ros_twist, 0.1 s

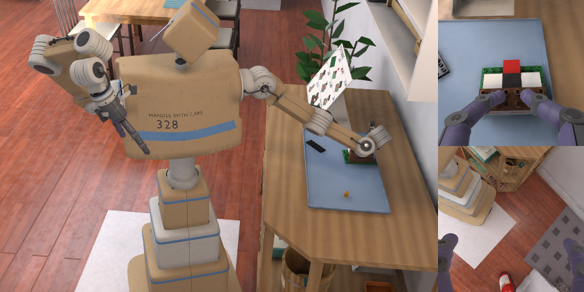R 370 -193 1287, 2 40 -92, 91 36 18, 126, tips 0 -74 146, 0 74 147. L -14 777 861, -67 18 -72, 28 96 -1, 18, tips 0 20 146, 0 -14 146. Base. Camera 1528 -253 2058, -80 21 -57, 24 97 2

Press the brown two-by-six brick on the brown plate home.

right_twist: {linear: {x: 0.000, y: 0.000, z: 0.000}, angular: {x: 0.00, y: 0.00, z: 0.00}}
right_gripper: {position: 0.126}
right_thumb: {thumb_x: 0.000, thumb_y: 0.000, thumb_z: 0.000}
right_index: {index_x: 0.000, index_y: 0.000, index_z: 0.000}
left_twist: {linear: {x: -0.002, y: -0.001, z: -0.012}, angular: {x: 0.00, y: 0.00, z: 0.00}}
left_gripper: {position: 0.010}
left_thumb: {thumb_x: 0.000, thumb_y: -0.013, thumb_z: 0.000}
left_index: {index_x: 0.000, index_y: 0.011, index_z: 0.000}
cmd_vel: {linear: {x: 0.000, y: 0.000}, angular: {z: 0.00}}
